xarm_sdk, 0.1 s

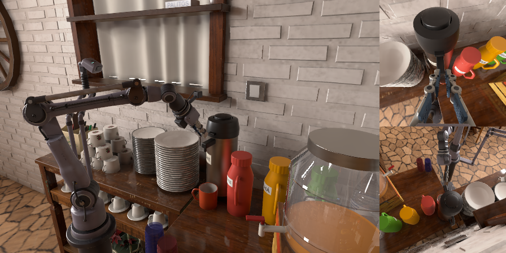R 437 38 1200, 58 31 -75, 45 -89 -2, 11. Camera 144 -800 1541, 26 90 -34, 96 -29 -1
arm.set_servo_cartesian([436.6, 37.8, 1199.5, -178.6, -41.3, 25.9])
arm.set_gripper_position(91)

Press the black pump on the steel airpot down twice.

arm.set_servo_cartesian([467.6, 57.8, 1239.5, -179.0, -43.1, 29.2])
arm.set_gripper_position(51)
